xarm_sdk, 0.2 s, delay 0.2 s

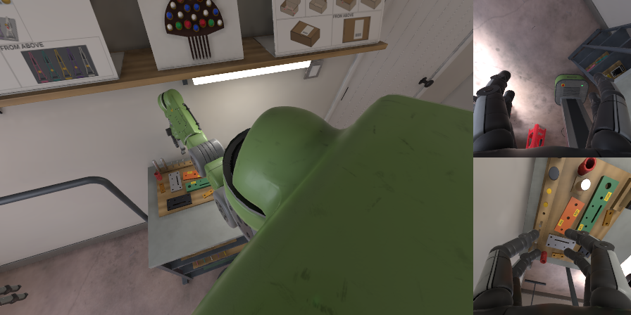R 582 -450 1013, 2 5 -100, -92 39 0, 39, tips 18 -27 147, 18 28 147, -18 28 147, -18 -28 147. L 595 282 1053, 0 0 -100, 0 -100 0, 126, tips 18 74 147, 18 -74 147, -18 -74 147, -18 74 147. Base. Head -61 51. Camera 72 -68 1649, 30 -55 -78, -88 -48 0
right.set_servo_cartesian([582.4, -450.5, 1013.3, 180.0, 3.3, -113.0])
right.set_gripper_position(264)
right.move_thumb(18.4, -27.3, 146.9)
right.move_index(18.4, 27.8, 146.9)
right.move_middle(-18.4, 27.9, 146.9)
right.move_ring(-18.4, -28.0, 146.9)
left.set_servo_cartesian([595.2, 282.3, 1053.3, -179.9, 0.1, 0.0])
left.set_gripper_position(850)
left.move_thumb(18.4, 74.0, 146.6)
left.move_index(18.4, -74.1, 146.5)
left.move_middle(-18.4, -74.1, 146.5)
left.move_ring(-18.4, 74.1, 146.5)
base.move(0.0, 0.0, 0.0)
head.move(-61.3, 50.9)

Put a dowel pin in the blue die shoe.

right.set_servo_cartesian([583.7, -450.3, 1013.9, 179.9, 2.3, -95.2])
right.set_gripper_position(265)
right.move_thumb(18.4, -27.9, 147.2)
right.move_index(18.4, 27.6, 147.0)
right.move_middle(-18.4, 28.0, 146.9)
right.move_ring(-18.4, -28.1, 146.9)
left.set_servo_cartesian([595.2, 282.5, 1053.3, -180.0, 0.1, 0.0])
